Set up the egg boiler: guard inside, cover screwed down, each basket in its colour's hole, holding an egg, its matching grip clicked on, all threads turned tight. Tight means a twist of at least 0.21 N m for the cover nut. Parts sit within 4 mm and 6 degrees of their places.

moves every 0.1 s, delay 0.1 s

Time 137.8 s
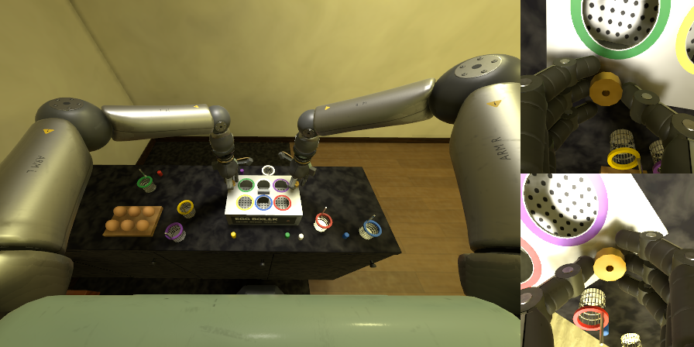C551 R536650356500600500574500567022t500481644i523516646m500521647r477517646e584536317 L468650357500600500493500400022t500519644i523485646m500479647r477485646e413550317 E500552

R500500499501554500500t500505499m500492498r500498500 L501500498500554500500t500494498i500501499r500501499e508486502
R500500499501555500500t500506498i500498499 L501500498500555499500t500494498i500502499m500510497r500502499
R500501498501554500500t500508497i500498499m500491497r500498499 L501500497500554499500t500493498m500511497
R500501498501555500500t500509497i500497499r500498499 L500500497500555500500t500492497i500502499r500502499e509485501
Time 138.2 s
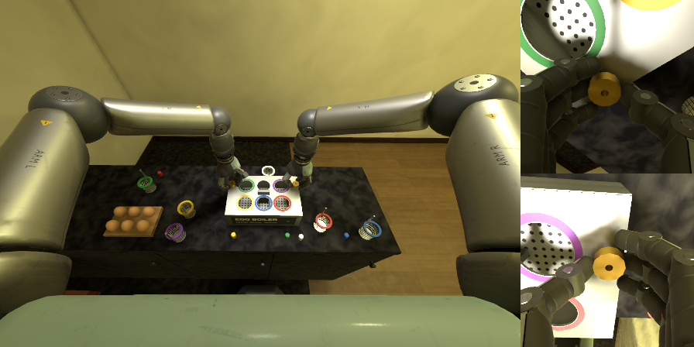C551 R536650356500600500600500491022t500481644i523514645m500521647r477515645e587542317 L468650357500600500422500437022t500518644i523486645m500479648r477486645e415545317 E500552

R500500498501555501500t500510497m500490497r500497499 L500500497500556500500t500491497i500502499m500512496r500502499
R501500497501555501500 L500500496500555500500t500492497m500513496
R501500497500554500500i500498500m500489497 L500500496499554500500i500502500m500514496r500502500e511487501
R500500497500554500500t500511496r500498500 L500500495499555500500i500501500e508492501
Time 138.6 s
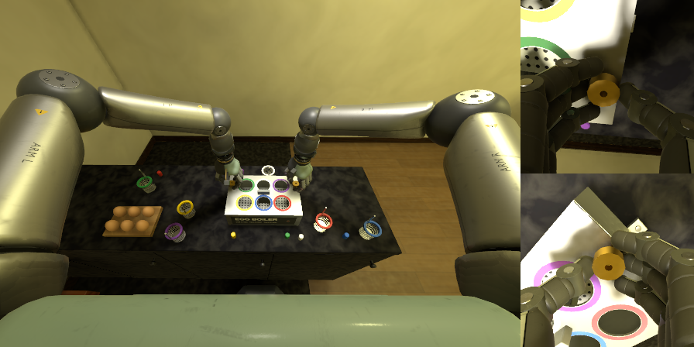C551 R536650356500600500560500420021t500481645i523512644m500520647r477512645e590548316 L468650357500600500401500516021t500517644i523488644m500479648r477488644e418538317 E500552

R500500496500554500500r500499500e498502501 L500500495500554500500e503496500
R500500496500554500500m500490497e497498501 L499501495500554500500t500493498m500511497r500500501e501499500
R500500496501554500500t500510496m500491497e497498501 L498500495500554500500t500493498i500499501m500510497r500499501e502503501
R500501496501555500500i500501500r500501500e497499501 L498500495500555500500t500494498e503501501
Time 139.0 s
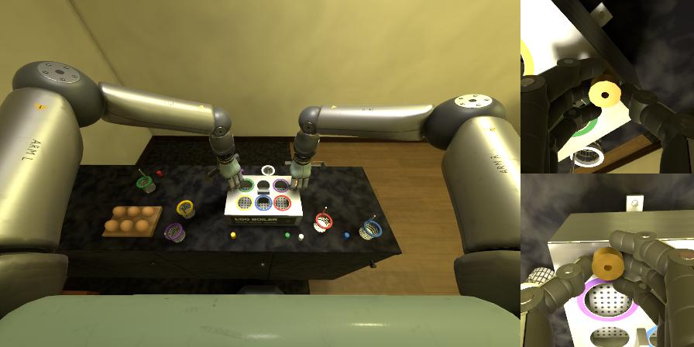C551 R536649356500600500482500402021t500481645i523511645m500520647r477511645e590549316 L468649357500600500445500583022t500519645i523488645m500480648r477488645e418537317 E500552

R499500496500555500500t500509497m500492498e497502501 L498501496500555500500t500494498i500498501m500509497r500499500e502502501
R499500496500555500500e497500501 L498501496500555500500t500495498m500508497r500498500e503501501
R499501496500554500500t500511496e498502501 L498501496499555500500m500507498e503501501
R499500496500555500500e497499501 L498501497500555500500i500499500e501504501
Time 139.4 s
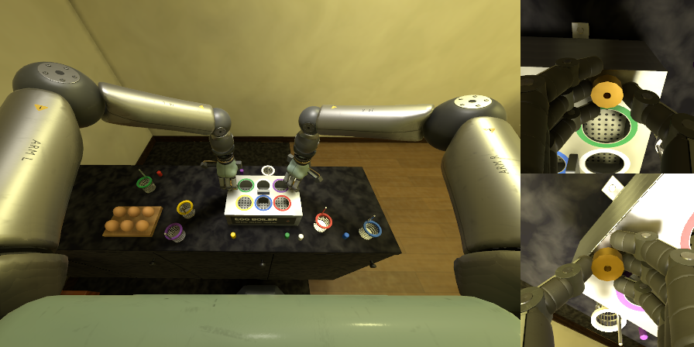C551 R536650356500600500415500447021t500480645i523512645m500519647r477512645e590549316 L468650357500600500524500597022t500521645i523487646m500481647r477487645e418537317 E500552

R499500496500555500500m500492497e497501501 L498501497500555500500t500490497i500501500m500507498r500501500
R498500496501554500500m500491497e496497501 L498501497500555500500t500488496i500502499m500509497r500502499e503501501
R498500496501554500500e497500501 L498501497500554500500t500487495
R497500496500554500500i500499500r500499500e497500501 L497501497500554500500t500488496e500500500
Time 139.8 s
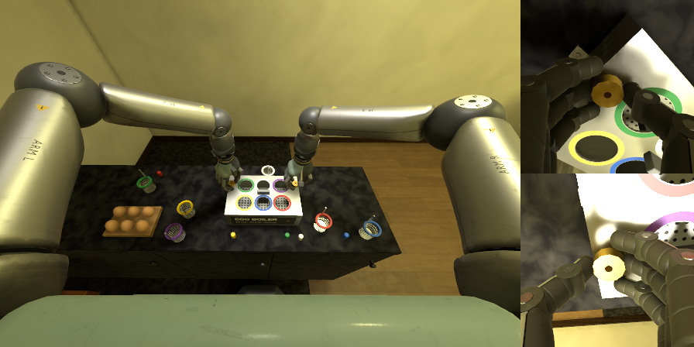C551 R536649356500600500404500527021t500481644i523512645m500520647r477512645e590549316 L468649357500600500588500548022t500520645i523488645m500481647r477488645e418536317 E500552

R497500497500555501500m500490497e497499501 L497501496500555500500e502501501
R497500497501554500500t500509497m500489497e496497501 L497501497499554500500e501501501
R497500497501555500500e497499501 L497501497500555500500e502502501
R497500498501553500500 L497501497500554500500e501499500
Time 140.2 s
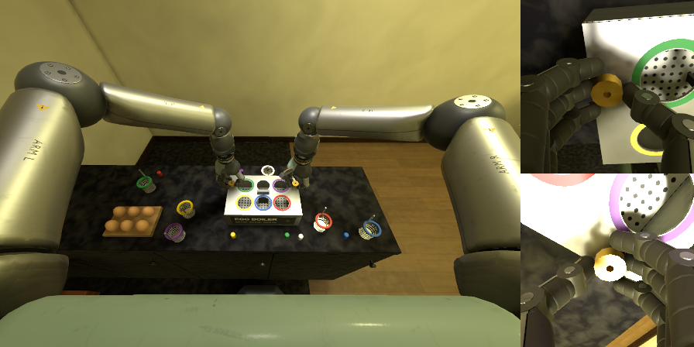C551 R536650356500600500456500590021t500482644i523511645m500521648r477511645e590549316 L468650357500600500594500466022t500520645i523488645m500481647r477488645e418537318 E500552

R497500498500550500500t500505498m500492497r500501500 L497501497500551500500t500492497m500507498
R498500498500534500500t500502499m500497499r500501500 L497501498500534500500t500497499m500503499
R498500499t500499500m500499500 Lt500501500m500501500
R498500499500485500500i500501500m500501500e496493502 L497500498500484500500t500501500i500499500m500500499r500499500
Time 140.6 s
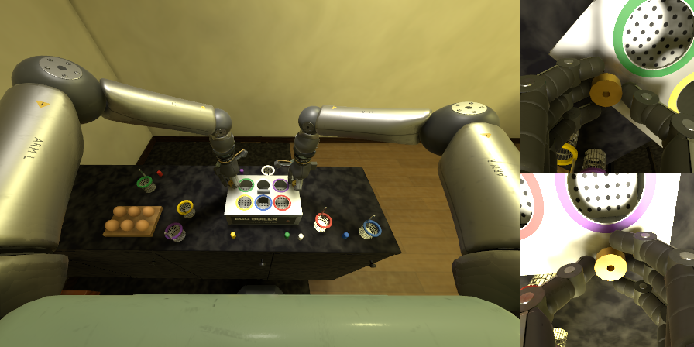C551 R536650356500600500505500600023t500482644i523511645m500522648r477512645e591552317 L468650357500600500565500424023t500520645i523488645m500480647r477488645e420535318 E500552

R498500499500461500500t500499500i500502500r500501500 L497501498500460500500t500501500i500498500m500499500r500498500
R499500499500451500500t500499500m500501500r500502500 L499501499500451500500t500501500
R500500499500449500500t500497500i500504500m500502500r500504500e496488501 L500500500500449500500t500503500i500496500m500497500r500496500
R501501500500449500500t500493500i500509501m500505499r500509501 L500500500500449500500t500506500i500491501m500495500r500491501
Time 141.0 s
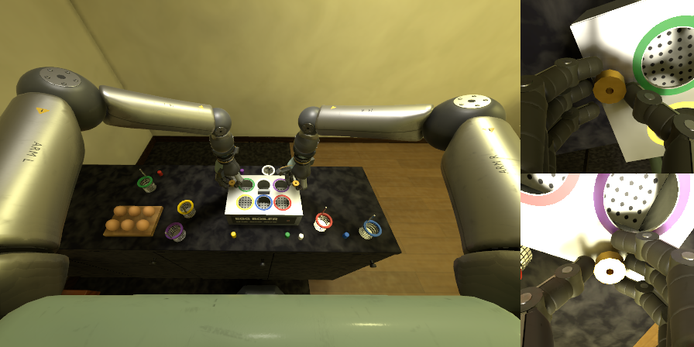C551 R536649356500600500441500581027t500479645i523513645m500524648r477514645e590547317 L468650357500600500599500483028t500524645i523486645m500478647r477486645e417540318 E500552

R501501500499449500500t500492500i500510501m500503499r500509501 L500501500500449500500t500506499i500490501r500491501
R500501499499449500500t500495500i500508501m500500499r500508501e491486502 L500501499500449501500t500505499i500492501r500492501
R499500499500449500500i500505501r500505501 L500501499500449501500t500501500i500495501m500500499r500495501
R500500498500448500500i500503501 L500500498500448500500t500498500
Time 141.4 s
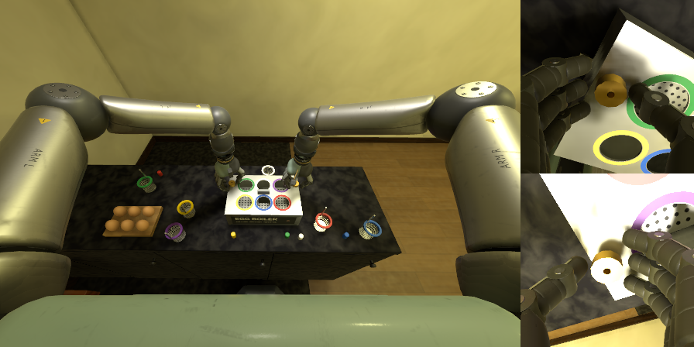C551 R536650356500600500401500517035t500473645i523523646m500526647r477523646e588542317 L468650357500600500583500556037t500529645i523477646m500475647r477477646e414546317 E500552

R501500498499448499500 L500500498501448500500
R500500499500449499500e491485501 L500500499500449501500e500506501
R500501499500449500500 L500501499500448500500e503499500
R500500499499449500500e495496501 L500501499500449500500e502498500
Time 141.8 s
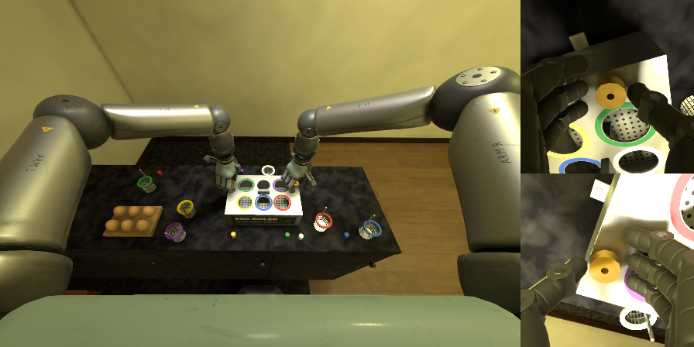C551 R536650356500600500413500450035t500473645i523524646m500526647r477524646e586538318 L468650357500600500528500596034t500527645i523476646m500475646r477476646e413550317 E500552

R500500499499448500500 L500500499500448500500e502497501
R500501499500450500500e498500501 L501500499500449501500
R500501499500449500500e502507500 L501501498500449501500e504499501
R501501498499448500500 L499502498500449500500
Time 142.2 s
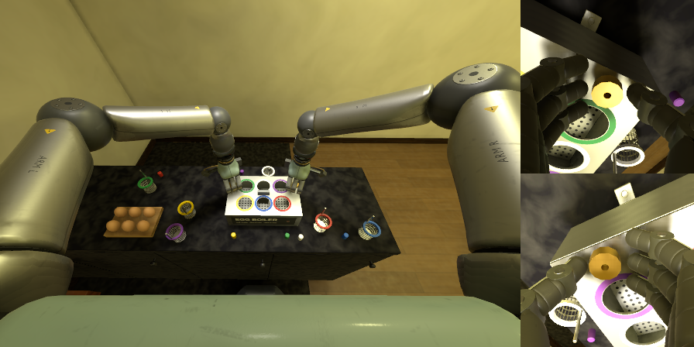C551 R536650356500600500483500402034t500473645i523524646m500525646r477524646e585537318 L468650357500600500444500583033t500527645i523476646m500475646r477475646e413550318 E500552

R500499500500448500500e498499500 L500499500500448500500e502495502
R499501499500450500500 L499501498500449500500
R500501498500450500500e498501501 L500500499500450500500e503497500
R500500499500449499500e499501501 L499501498500449500500e503496500
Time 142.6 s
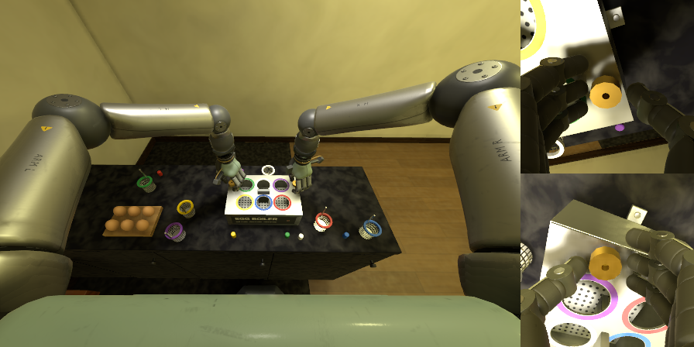C551 R536649356500600500549500413035t500473645i523524646m500525646r477524646e584536318 L468649357500600500404500528033t500527645i523476646m500475646r477475646e413550317 E500552

R501501498499448499500e500503501 L500500499500448501500e504498500
R500500499499449500500 L500501498500449500500e502501500
R500500499500449500500e499500500 L500501499500449500500e501502501
R499500499500449500500 L500500499500449500500e502498501
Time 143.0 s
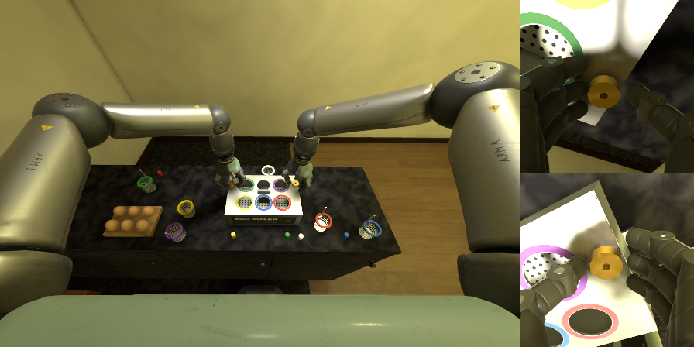C551 R536649356500600500599500483035t500473645i523524646m500525646r477524646e584537318 L468650357500600500418500443034t500527645i523476646m500475646r477475646e413549317 E500552

R500501498499449500500e498502501 L500500499500449500500
R500500499500448500500 L500500499500448500500e502499500
R501501498500448500500t500501500i500499500m500499500r500499500 L499502498500448501500t500499500i500501500m500501500r500501500
R500499500500449500500t500504500i500495500m500495500r500496500 L501499499500448501500t500496500i500504500m500504500r500504500e502505501
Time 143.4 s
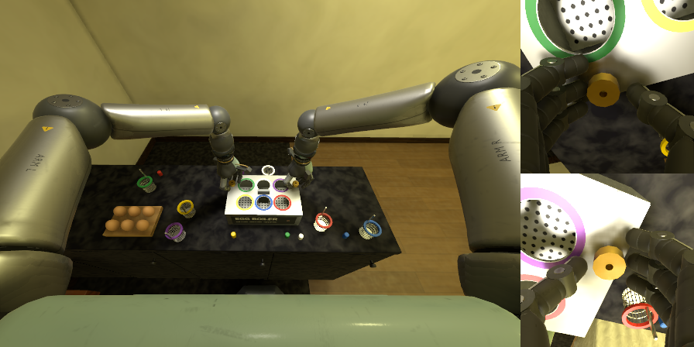C551 R536650356500600500582500557034t500473645i523524646m500525646r477524646e583535318 L468650357500600500481500402033t500526645i523476646m500475646r477476646e413550317 E500552

R500501499499452500500 L500501498500451500500
R500500499499470500500t500504500i500495500m500495500r500496500 L499500499501470500500t500496500i500504500m500504500r500504500
R500500499500489500500t500504500i500495500m500500501r500496500 L499501499t500496500i500504500m500504500r500504500
Rt500504500i500497500m500500499r500496500 L501500499500499500500t500496500i500504500m500499500r500504500
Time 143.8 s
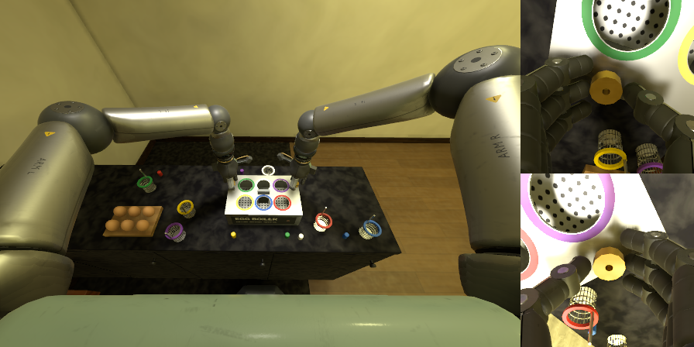C551 R536650356500600500548500588027t500477644i523519646m500522647r477520646e581531317 L468650357500600500527500404026t500522645i523480646m500479646r477480646e412553317 E500552

R500501498t500504500i500498500m500500499 Lt500500501i500499500m500500501r500499500
Rt500501500m500497499r500501500 Lt500496499i500501500m500502500r500501500
Rt500504498i500498499m500494499r500499499 Lt500490497i500505499m500507499r500504499
Rt500507498i500496499m500492499r500498499 Lt500487495i500507498m500509497r500506498
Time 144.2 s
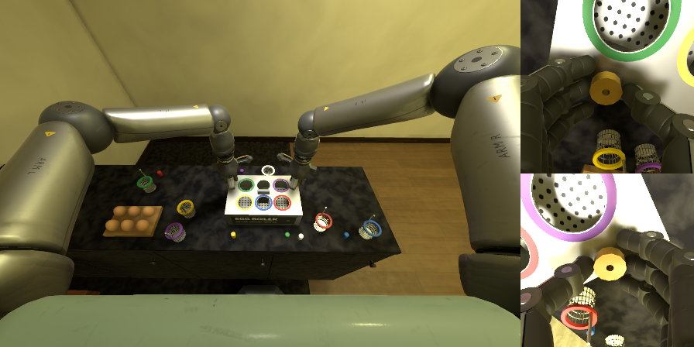C551 R536650356500600500548500588025t500480644i523516646m500522647r477518646e581532318 L468650357500600500527500404023t500519645i523482646m500479647r477482646e412553317 E500552

Rt500504498i500498499m500494499
Rt500505499i500498500m500493499 Lt500489496i500504499m500510497r500504499
Rr500498500
hold
Rt500506498i500498500m500492498 Lm500511497
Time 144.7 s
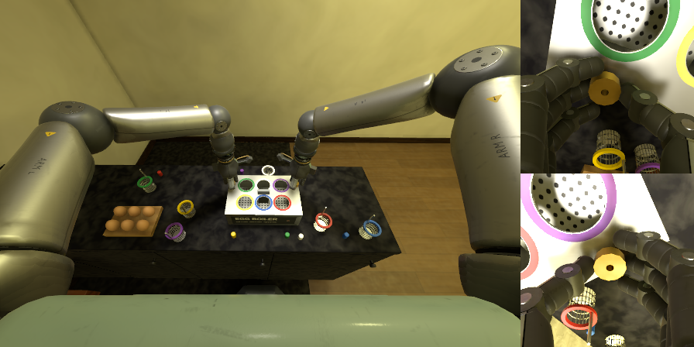C551 R536650356500600500548500588023t500481644i523513646m500522647r477514645e581532318 L468650357500600500527500404021t500518644i523489645m500479647r477488644e412553317 E500552

Rt500507498r500499500 Lr500501500
Rm500491498r500499500
R500501500
Rt500507498i500499500r500499500
hold
Rt500508497i500498499
Rt500509497m500490497r500498500 Lt500491497m500510497r500499500
R500501499500512500500t500518493i500494498m500486496r500494498 L499500500500511500500t500482493i500504499m500515496r500504499
R500501499500532500500t500528485i500489495m500479492r500488495 L499500500500532500500t500472485i500510496m500521493r500510496e503490502
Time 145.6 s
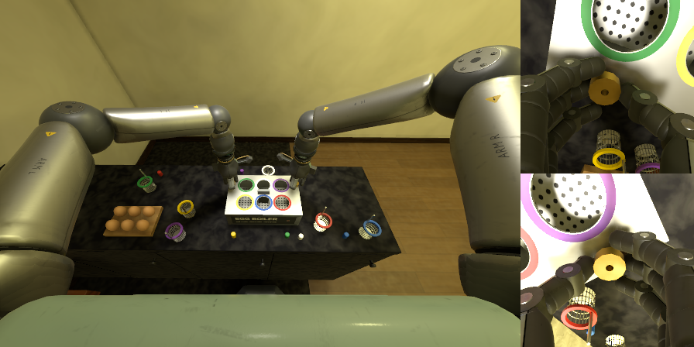C551 R536650356500600500550500586023t500481644i523510645m500521647r477512645e581532318 L468650357500600500525500403021t500518644i523489644m500479647r477489644e412553318 E500552

R501501500501546500500t500529484i500489495m500478492r500489495 L500501500500546500500t500469482i500512495m500523491r500512495
R501500500501550500500t500529484i500492496m500476491r500492496 L500500500500550500500t500469482m500527490r500510496
R502500500500552500500t500528484m500474490 L500500501500552499500i500503499m500529488r500505498e506486501
R503500500500551500500t500528484i500496499m500471489r500496499 L501500501500551499500t500472484i500503499
